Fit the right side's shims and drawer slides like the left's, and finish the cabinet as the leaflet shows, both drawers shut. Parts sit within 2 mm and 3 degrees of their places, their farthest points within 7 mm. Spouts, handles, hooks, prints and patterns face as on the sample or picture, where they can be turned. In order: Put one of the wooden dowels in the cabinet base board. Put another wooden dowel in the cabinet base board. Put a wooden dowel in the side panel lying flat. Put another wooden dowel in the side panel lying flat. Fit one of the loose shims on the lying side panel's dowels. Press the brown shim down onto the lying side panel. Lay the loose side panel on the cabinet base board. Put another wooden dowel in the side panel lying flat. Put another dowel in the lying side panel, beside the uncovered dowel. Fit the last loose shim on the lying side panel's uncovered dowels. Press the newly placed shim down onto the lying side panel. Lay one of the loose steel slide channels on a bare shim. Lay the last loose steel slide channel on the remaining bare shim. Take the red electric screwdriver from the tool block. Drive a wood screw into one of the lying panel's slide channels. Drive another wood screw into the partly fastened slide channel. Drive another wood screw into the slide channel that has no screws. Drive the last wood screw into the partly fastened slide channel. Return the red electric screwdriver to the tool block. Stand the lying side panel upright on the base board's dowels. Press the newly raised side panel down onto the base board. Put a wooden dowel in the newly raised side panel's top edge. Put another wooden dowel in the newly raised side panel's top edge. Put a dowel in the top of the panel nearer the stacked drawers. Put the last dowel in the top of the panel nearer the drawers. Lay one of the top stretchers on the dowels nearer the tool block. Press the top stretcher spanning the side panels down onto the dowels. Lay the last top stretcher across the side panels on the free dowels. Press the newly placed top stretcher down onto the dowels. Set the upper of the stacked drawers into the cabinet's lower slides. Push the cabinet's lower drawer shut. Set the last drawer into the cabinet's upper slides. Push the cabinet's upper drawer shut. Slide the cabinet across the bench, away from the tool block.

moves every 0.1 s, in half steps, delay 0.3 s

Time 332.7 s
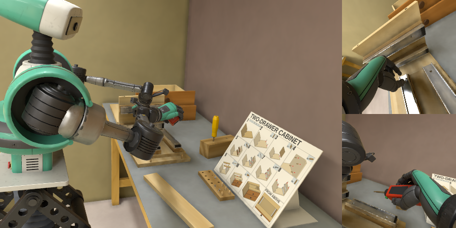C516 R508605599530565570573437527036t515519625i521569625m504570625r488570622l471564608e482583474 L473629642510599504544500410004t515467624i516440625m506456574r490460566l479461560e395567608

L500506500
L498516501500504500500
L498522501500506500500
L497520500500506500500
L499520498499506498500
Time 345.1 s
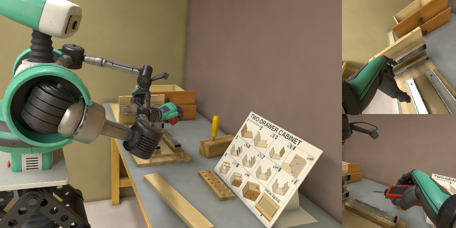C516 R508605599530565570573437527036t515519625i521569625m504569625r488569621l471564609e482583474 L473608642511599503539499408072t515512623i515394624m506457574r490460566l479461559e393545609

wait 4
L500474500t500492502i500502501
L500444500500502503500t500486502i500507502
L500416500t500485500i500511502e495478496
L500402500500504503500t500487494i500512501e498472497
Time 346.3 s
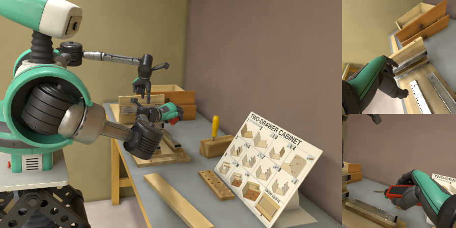C516 R508605599530565570573437527036t515519625i521569625m504569625r488569621l471564609e482583474 L473590642509600503537499407046t515493621i515408626m506457574r490460566l479461559e392540609

L499446498501504504500t501490498i501511492
Rt501545482m501486494r500495499 L498508497501504504500t501489500i501510498
L498564497498504504500t501493500i501510500
L499596498i501507500
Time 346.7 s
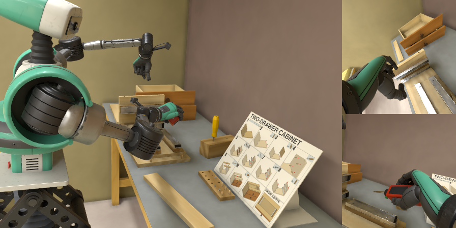C516 R508605599530565570573437527036t515519625i521569625m504569625r488569621l471564609e482584474 L473568642508600502534499406024t516479607i516423609m506457574r490460566l479461559e394534608

L497612500500502503500t501498500i501505500
L499614498500504503500t499503499i500502499e498524504
L498612497500504503500t500502499i501504499m500500498r500500498l500500499e502522503
L499610498500504503500t500499500i500502500m500500501r500500499l500500501e508518501
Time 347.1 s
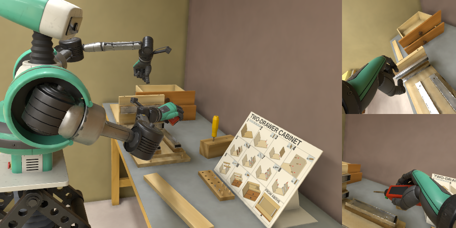C516 R508605599530565570573437527036t514519625i521569625m504569625r487570622l471565609e482583474 L473582642505600501532499405010t517470607i517434608m506457574r490460566l479461559e393540609

L499612498500504503500t500497500m500500501r500500501l500500501
L500610497498504501500t500499500i500501500r500500501
L500608497498504501500t500498499i500504499m500500498r500500499l500500498
L499602498t500501500i500501500m500499500r500500499l500500499
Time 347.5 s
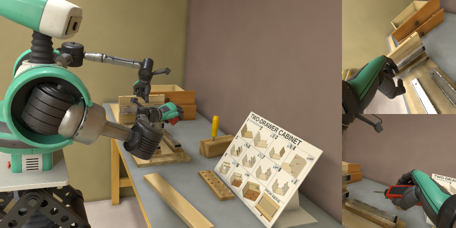C516 R508605598530565570573437527036t514519625i521569625m504569625r487570622l471565609e482583474 L472606642502600501530500404009t517471606i518437608m506457574r490460565l479461560e395544609

L499586498501502502500t500497499i500502499m500500499r500500499l500500499
L497566500501502502500t500499501i500498501m500500501r500500501l500500501e525512496
Rt503545483r500494498 L499536498500502500500m500500501
hold
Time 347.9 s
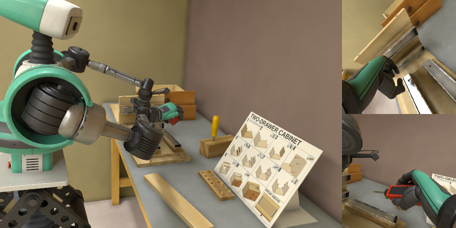C516 R508605599530565570573437527036t514519625i521569625m504569625r487570622l471565609e482583474 L473628642501600500528500404007t517470606i518439607m506457573r490460565l478461559e400550609

Ll501500500
hold
L500498500
hold
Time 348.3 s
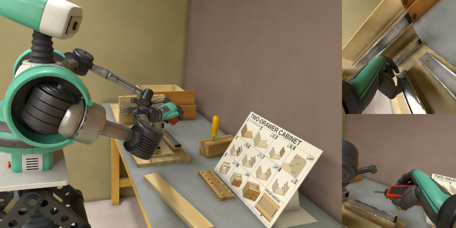C516 R508605599530565570573437527036t514519625i521569625m504569625r487569621l471565609e482583474 L473635642500600500527500404006t517468607i518438608m506457574r490460566l478461560e402550609

L500504500
L500510500500498500500
L499516498500496500500
L499520498500496500500
L500520500500496500500
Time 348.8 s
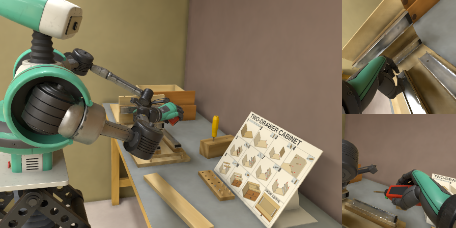C516 R508605599530565570573437527036t514519625i521569625m504569625r487569621l471565609e482583474 L473636642500600500527500404006t517468607i518438608m506457574r490460566l479461560e402551609

L500518500500496500500
L499516498499496498500
L499512498
L498508501502498499500
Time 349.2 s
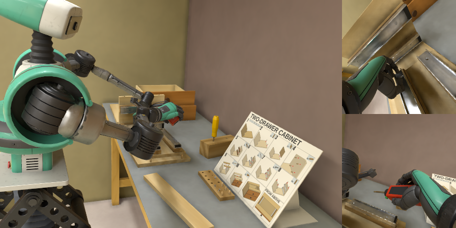C516 R508605599530565570573437527036t514519625i521569625m504569625r487569621l471565609e482583474 L473640642500600500530500405006t517468607i518438608m506457574r490460566l479461560e405552608

hold
hold
L499504498498500501500
hold
